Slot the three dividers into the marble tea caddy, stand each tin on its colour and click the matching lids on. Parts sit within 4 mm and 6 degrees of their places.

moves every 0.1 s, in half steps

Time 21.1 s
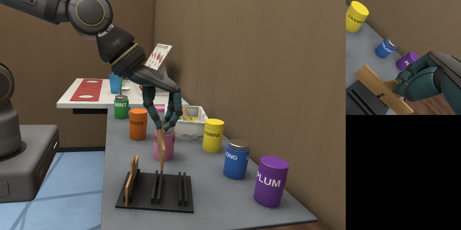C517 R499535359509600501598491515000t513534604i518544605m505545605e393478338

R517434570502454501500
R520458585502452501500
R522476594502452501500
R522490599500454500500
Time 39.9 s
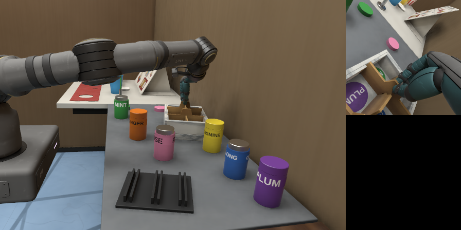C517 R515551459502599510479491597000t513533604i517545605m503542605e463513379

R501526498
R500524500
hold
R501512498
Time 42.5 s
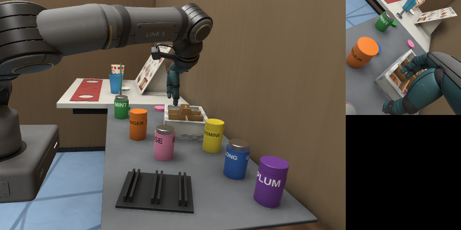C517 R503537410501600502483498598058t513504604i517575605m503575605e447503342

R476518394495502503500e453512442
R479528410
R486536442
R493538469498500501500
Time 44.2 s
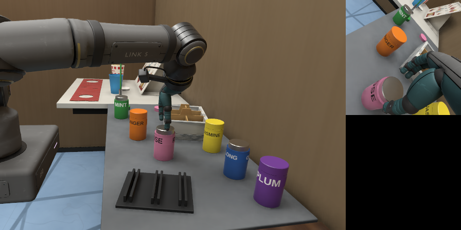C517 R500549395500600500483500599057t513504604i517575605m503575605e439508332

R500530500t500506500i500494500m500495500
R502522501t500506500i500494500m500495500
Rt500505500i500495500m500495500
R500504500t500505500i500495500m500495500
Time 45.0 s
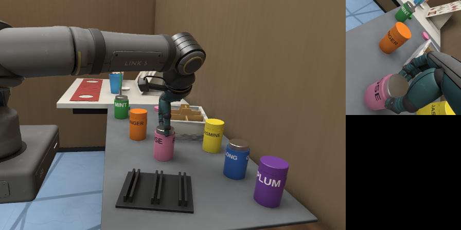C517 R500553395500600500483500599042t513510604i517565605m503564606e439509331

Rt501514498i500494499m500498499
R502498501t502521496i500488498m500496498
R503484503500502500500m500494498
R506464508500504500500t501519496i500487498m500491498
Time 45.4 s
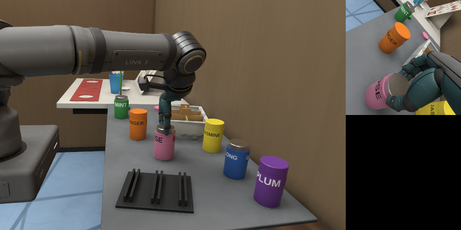C517 R500551395500600500484500599039t513514604i518565605m503566605e439509331

R515442527500510500500
R527428548500518500500e521470534
R541428573500524500500
R549436586500526500500
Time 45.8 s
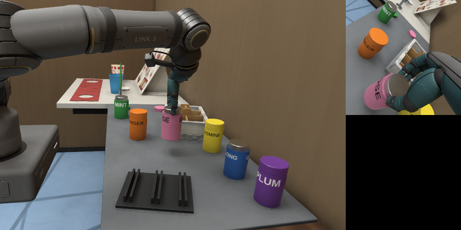C517 R505540404500600500495500600038t513514604i518564605m503565606e443504337

R555446596500526500500
R556452598501528498500
R557458601501528498500
R557462601501528498500
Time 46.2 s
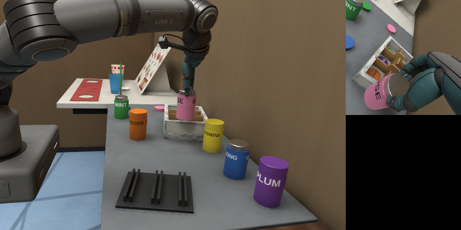C517 R515532421500600500511500599038t513514604i518564605m503565606e450499350

R555472596501524498500
R549482586501520498500
R537498563501514498500
R524510539
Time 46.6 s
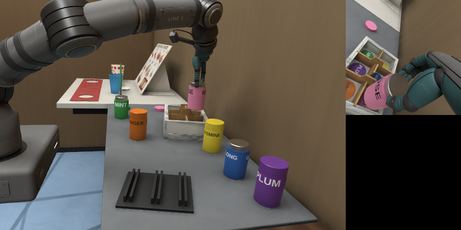C517 R523529436500600500522500598038t513514604i518564605m503565606e456498366

R512514516
hold
hold
hold
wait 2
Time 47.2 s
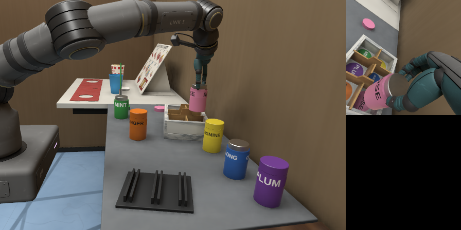C517 R524531437500600500522500597038t513514604i518564605m503565606e457499368

R501512498502500501500
R501530496504500501500
R501554496e506524475
R501570498e508530475
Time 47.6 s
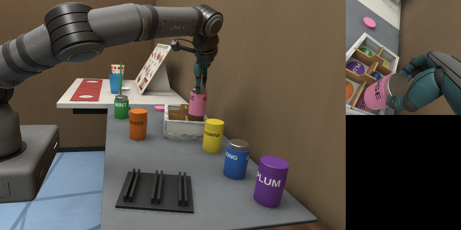C517 R524535437500600501523499597038t513514604i518564605m503565606e457501366

R498568499
R498556499t501515497i499490498m501493498
R500540500t500505500i499497500m500498500
R501526498t500499500i500501500m500501500
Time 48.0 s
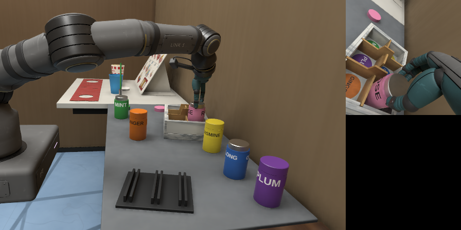C517 R523546437500600501522499597039t513513604i518564605m503565606e458505363

R501514498t500499500i500501500m500502500
Rt500499500i500502500m500503500
Rt500498500i500502500m500503500
Rt500495500i500505500m500505500
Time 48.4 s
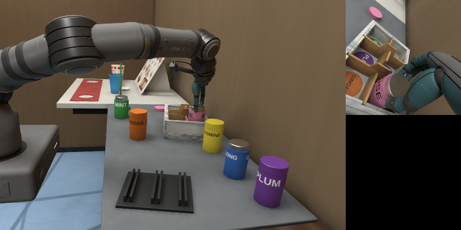C517 R524548436500600501523499597044t512511604i518567606m503568606e458505362

hold
Rt500497500m500502500
R500496500t500498500i500502500m500501500
R500478500t500497500i500504500m500503500
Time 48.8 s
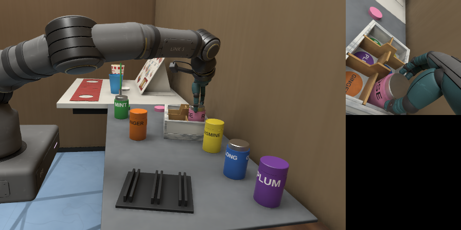C517 R524548436500600501523499597052t512507604i518571606m503571606e458505362

R501458496500502500500
R505434483500508500500
R512424462500516500500
R521436429500524500500
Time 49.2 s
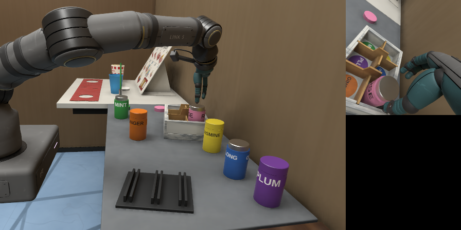C517 R524539434500600501526499596057t512505604i518575606m503574606e457501363

R531458403500528500500
R537486384498530499500e478494449
R540504376498530499500
R540514374498532499500
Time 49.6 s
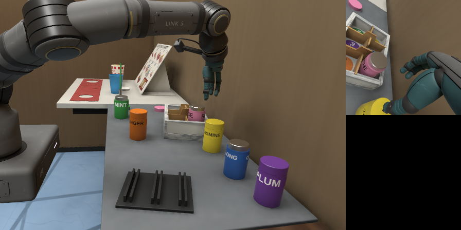C517 R530534416500600501543499590057t512505604i518575606m503574606e453499355

R543516373500532500500
R542518375500532500500
R542520375500532500500
R538524382498528499500
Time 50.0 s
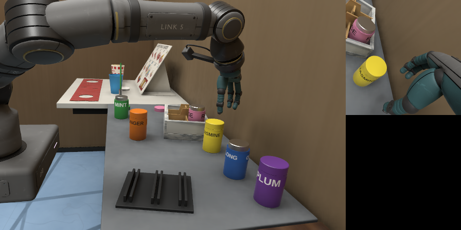C517 R538537394500600501559499580057t512505604i518575606m503574606e450500348

R534530395498524501500e498524480
R524536426498516499500
R515540458
R505528483
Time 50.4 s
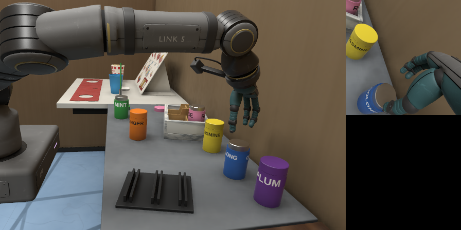C517 R542543379500600500568499573057t512505604i518575606m503574606e450504345

R501516496
R500504500
hold
hold
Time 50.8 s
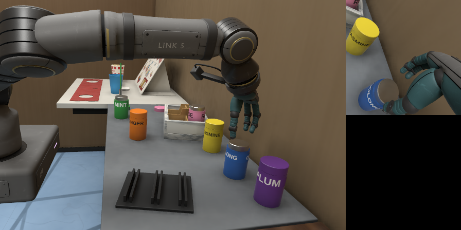C517 R543545378501600500568499573057t512505604i518575606m503574606e450505344

R498510499499500502500
R498522499
R498532499
R500532500t500503500i499498500m501497500
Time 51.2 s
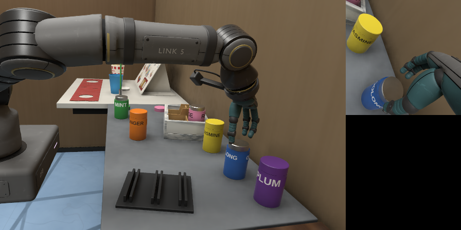C517 R542549378500600500568500573057t512505604i518575606m503574606e450505344

R500528500t500506500i499496500m501495500
R500522500i500496500m500495500
R500512500t500505500i500496500m500495500
Rt500505500i500496500m500494500
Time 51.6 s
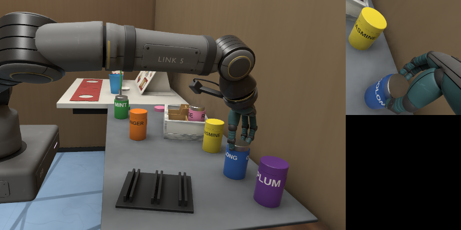C517 R542552378500600500568500573045t512511604i518570606m503568606e450507343

Ri500495500m500494500
Rt500504500i500495500m500494500
Rt500499500i500495500m500500499
Ri500495500
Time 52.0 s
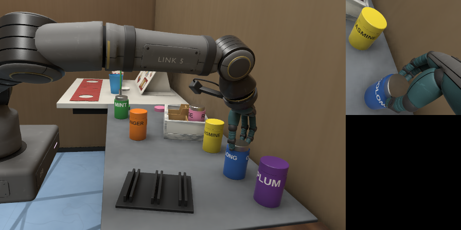C517 R542552378500600500568500573041t512511605i518565606m503565606e450507343

Rt500504500i500498500m500497499
R500496500t501513499i500494499m500494499
R499482502t502520497i500490498m500492499
R499460504t501518497m500494499
